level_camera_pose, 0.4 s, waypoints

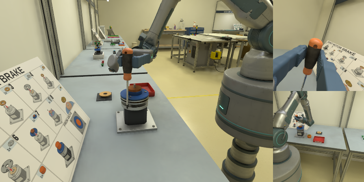R -43 118 534, -36 -3 -93, -93 0 36, 31. Base. Camera 376, 0 38 92, 100 0 0
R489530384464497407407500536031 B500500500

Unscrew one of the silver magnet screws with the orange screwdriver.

R489530384464507407407500536022
